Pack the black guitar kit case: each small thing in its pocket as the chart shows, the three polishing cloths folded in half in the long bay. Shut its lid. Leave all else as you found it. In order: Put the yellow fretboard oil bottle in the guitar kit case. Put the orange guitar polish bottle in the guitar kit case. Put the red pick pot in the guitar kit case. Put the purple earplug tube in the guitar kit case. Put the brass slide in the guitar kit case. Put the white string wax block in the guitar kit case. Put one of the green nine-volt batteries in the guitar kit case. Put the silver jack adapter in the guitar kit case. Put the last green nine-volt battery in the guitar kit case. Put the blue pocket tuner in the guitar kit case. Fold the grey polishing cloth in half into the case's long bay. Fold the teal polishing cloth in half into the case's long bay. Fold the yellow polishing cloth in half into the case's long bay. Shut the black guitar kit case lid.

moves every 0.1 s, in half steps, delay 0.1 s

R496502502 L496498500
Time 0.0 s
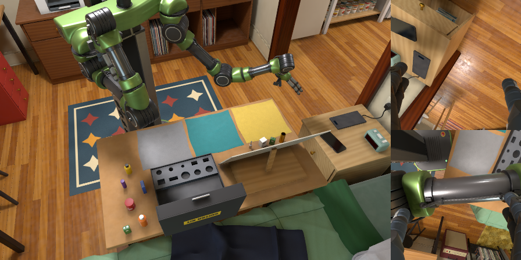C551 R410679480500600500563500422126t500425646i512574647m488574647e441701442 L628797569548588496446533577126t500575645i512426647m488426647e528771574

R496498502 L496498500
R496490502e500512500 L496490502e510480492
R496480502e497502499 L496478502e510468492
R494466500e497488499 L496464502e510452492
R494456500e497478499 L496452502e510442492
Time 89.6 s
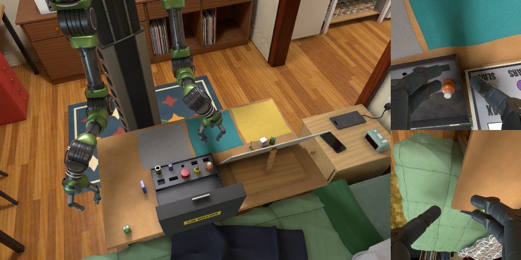C551 R386765377518595474583500556041t500470646i512529647m488529647e383736487 L512764456500599486600500501038t500528645i512473647m488473647e474732547

L613504531494470496500
L612504529494470496500t500501500i500499500m500499500
L612504529494470496500
L614502529492470497500
L614502529492470497500
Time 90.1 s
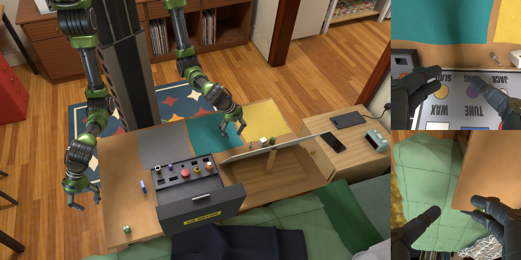C551 R386765377518595474583500556041t500470646i512529647m488529647e383736487 L539765462505598481597499525040t500529645i512472647m488472647e483731547

L613502527492470497500t500501500i500499500m500499500
L612504529492470497500
L611504528492472497500
L600504528494474496500
L588502524494476496500
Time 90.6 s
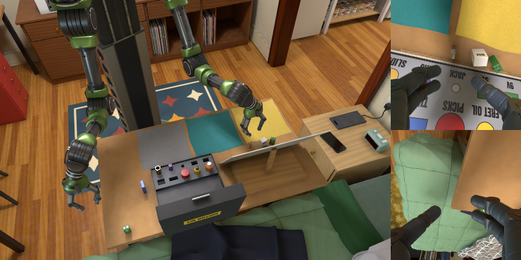C551 R386765377517595474583500556041t500470646i512529647m488529647e383736487 L564766467512597477589500546041t500530645i512471647m488471647e492727545

L566502518495482498500
L545500514497488499500
L524500510
L509500507499496498500
hold
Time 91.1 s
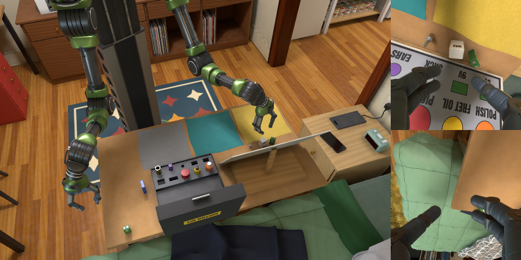C551 R386765377517595474583500556041t500470646i512529647m488529647e383736487 L574766469514596477585500553041t500530645i512471647m488471647e497725544

hold
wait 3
L498502501
hold
hold
hold
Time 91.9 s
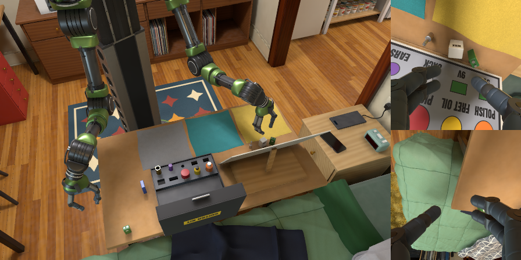C551 R386765377517595474583500556041t500470646i512529647m488529647e383736487 L573766469515596476584500554041t500530645i512471647m488471647e497725544

hold
R499510503e506502478 L499510503e516494480
R499526503e506520478 L499526503e516510480
R499546503e507536480 L499546503e514528481
R499556503e505546481 L499556503e515536483
R499556503e505546481 L500556504e515538483
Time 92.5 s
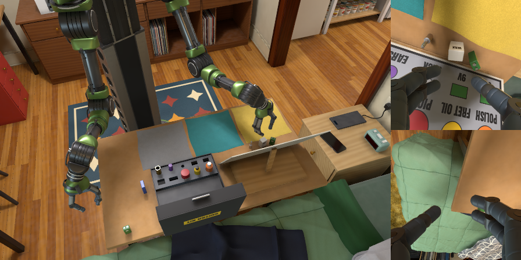C551 R386770377517595474583500556041t500470646i512529647m488529647e383742487 L573771469515596476584500554041t500530645i512471647m488471647e497731543

R499546503500500500500e507544480 L500546504e515534483
R499528503e506526478 L500528504e515518483
hold
L499502503
hold
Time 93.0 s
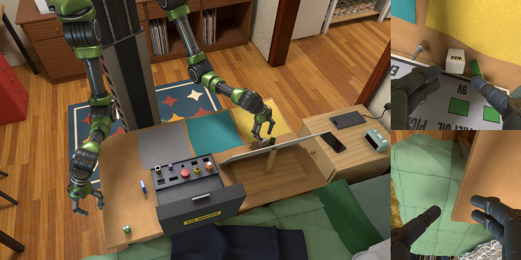C551 R386777377517595474583500556041t500470646i512529647m488529647e383748487 L574778469515596476584500554041t500530645i512471647m488471647e497737543

hold
L499506503
L499508503
L497514503500502500500
L498518505i500501500m500501500
L498520505t500499500
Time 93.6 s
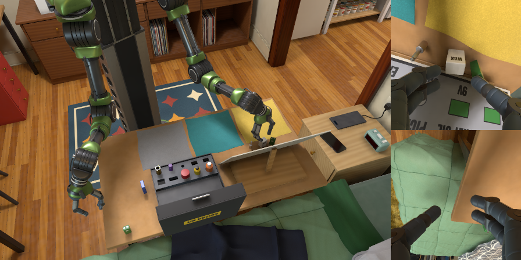C551 R386777377517595474583500556041t500470646i512529647m488529647e383748487 L573780469515596476585500553041t500530645i512471647m488471647e497738544

L499520503t500500501
L499522503t500496499i500503499m500503499
L497522503t500499500i500501500m500501500
L497522503
L497518503
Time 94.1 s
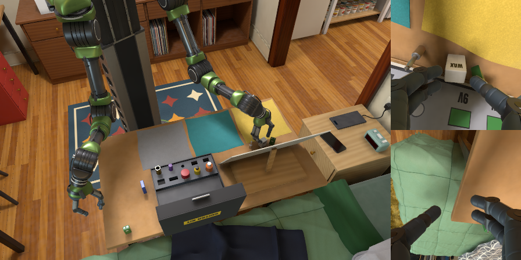C551 R386777377517595474583500556041t500470646i512529647m488529647e383748487 L573784469515596476585500553037t500528645i512473646m488473646e496738544

L499514503
L499510503500502500500
hold
hold
hold
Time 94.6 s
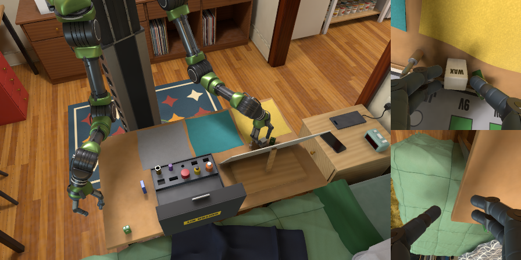C551 R386777377517595474583500556041t500470646i512529647m488529647e383748487 L573787469515596476585500552038t500528645i512473647m488473647e496738544

Lt500496500i500504500m500504500
Lt500495500i500505500m500505500
Li500505500m500505500
Lt500495500i500505500m500505500
Lt500495500i500505500m500505500
Lt500499500i500501500m500501500
Lt500497499i500503499m500503499
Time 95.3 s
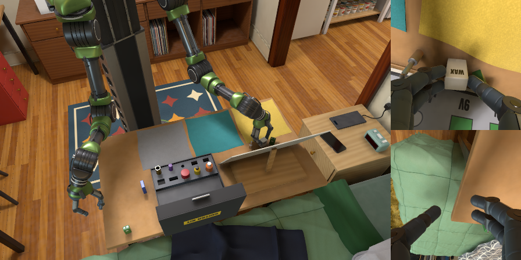C551 R386777377517595474583500556041t500470646i512529647m488529647e383748487 L573787469515596476585500552028t500524646i512478647m488478647e496738544

Lt500493497i500505498m500505498
Lt500492497i500506498
Li500507498m500506498
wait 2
L500484504
L500464504
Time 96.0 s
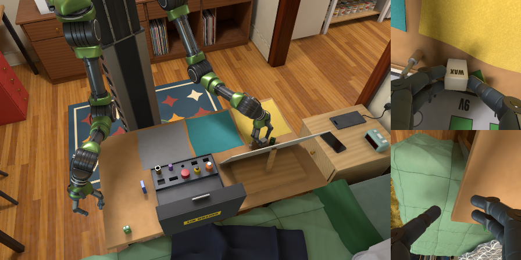C551 R386777377517595474583500556041t500470646i512529647m488529647e383748487 L573787469515596476585500552027t500522645i512479647m488479646e496738544

L500438504
L497422503
L489408500
L478408494
L451430486501502502500
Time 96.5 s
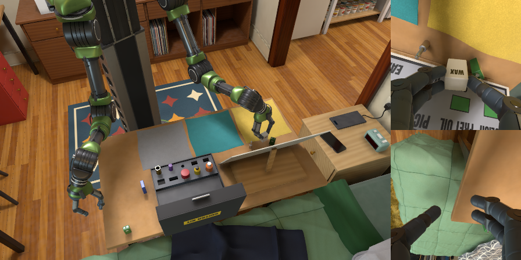C551 R386777377517595474583500556041t500470646i512529647m488529647e383748487 L572772469515596476585500552027t500522645i512479647m488479646e497737543

L425460477501504502500
L405484470501506502500
L399494466500508500500
L397498467500508500500
L397498467500508500500
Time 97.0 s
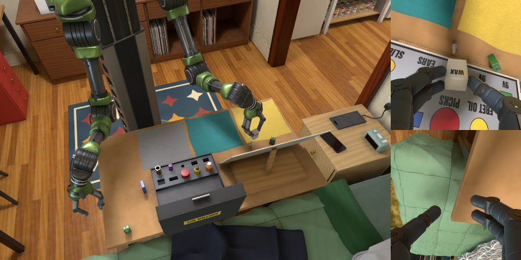C551 R386777377517595474583500556041t500470646i512529647m488529647e383748487 L555765463513596476587500549027t500522645i512479647m488479646e490739541

L397500467500506500500
L397500467500506500500
L397498467500506500500
L397498467501508502500
L397498467501508502500
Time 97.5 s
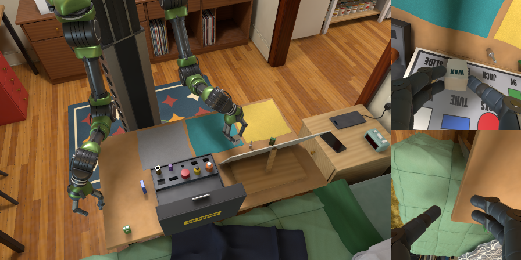C551 R386777377517595474583500556041t500470646i512529647m488529647e383748487 L533764455513596476589499545027t500522645i512479647m488479646e481740540

L397498467501508502500
L397498465498506501500
L397500465498506501500
L400500462498506501500
L403500458500508500500
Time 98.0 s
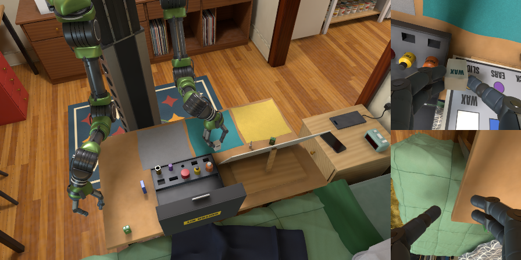C551 R386777377517595474583500556041t500470646i512529647m488529647e383748487 L511764447511596475591500540027t500522645i512479647m488479646e473739536

L404502456
L405502453500506500500
L407502452501506502500
L407502452501508502500
L407502452
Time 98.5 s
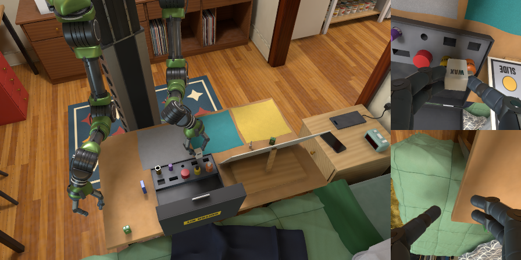C551 R386777377517595474583500556041t500470646i512529647m488529647e383748487 L490764436510596475593500536027t500522645i512479647m488479646e465734528

L404502451498506501500
L404502451498506501500
L404502451498508501500
L405502453
L407504454500506500500
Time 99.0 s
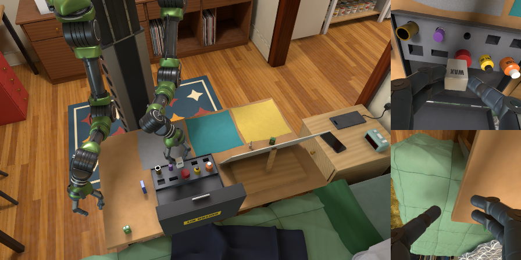C551 R386777377517595474583500556041t500470646i512529647m488529647e383748487 L469765425509596474595500532027t500522645i512479647m488479646e456726520

L410512455500506500500
L419524460500506500500
L442542474
L469554489
L490554502
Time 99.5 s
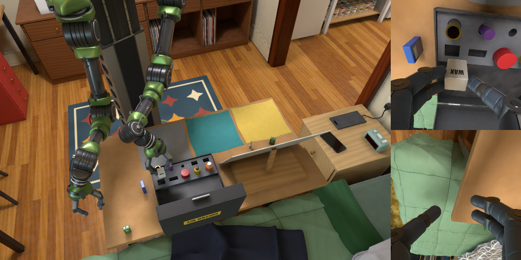C551 R386777377517595474583500556041t500470646i512529647m488529647e383748487 L452770416508596475596499529027t500522645i512479647m488479646e448716512

L499542507
L501524508
hold
hold
hold
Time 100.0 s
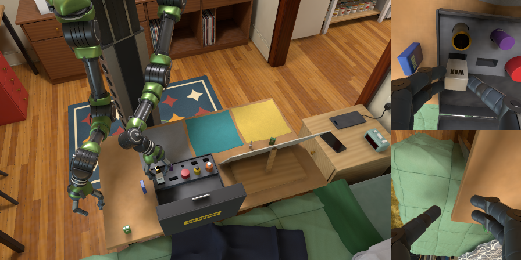C551 R386777377517595474583500556041t500470646i512529647m488529647e383748487 L451777416508596474596500528027t500522645i512479647m488479646e448715511

hold
hold
L503498507
hold
hold
L502498506
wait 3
L501502508
L501504508
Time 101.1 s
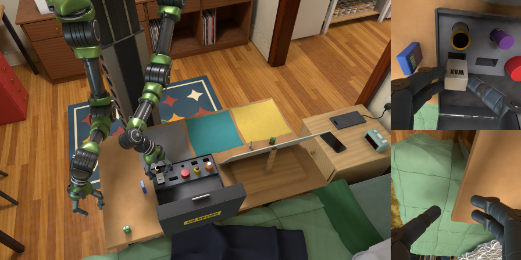C551 R386777377517595474583500556041t500470646i512529647m488529647e383748487 L451777415508596474596500529027t500522645i512479647m488479646e449715511

L501508508499502503500
L502510506
L503512507
L502510506
L501508508
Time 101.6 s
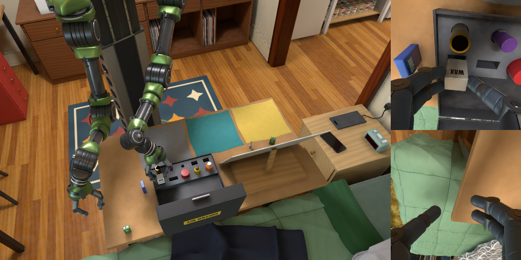C551 R386777377517595474583500556041t500470646i512529647m488529647e383748487 L452780416507596474596501528027t500522645i512479647m488479646e449716512

hold
L500502506
L500500506
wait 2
L501500508
L501504508
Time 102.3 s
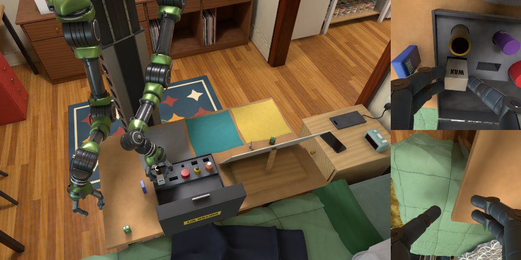C551 R386777377517595474583500556041t500470646i512529647m488529647e383748487 L452781416507596474596501528027t500522645i512479647m488479646e449716512

L501508508
L501510508501500502500
L503514507
R499500503 L503518507
L503520507
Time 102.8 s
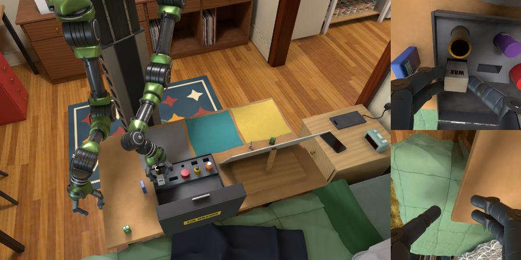C551 R386777377517595474583500556041t500470646i512529647m488529647e383748487 L452782416506596474596502528026t500522645i512479647m488479646e449715511

L501516508
L501512508
L501508508
hold
hold
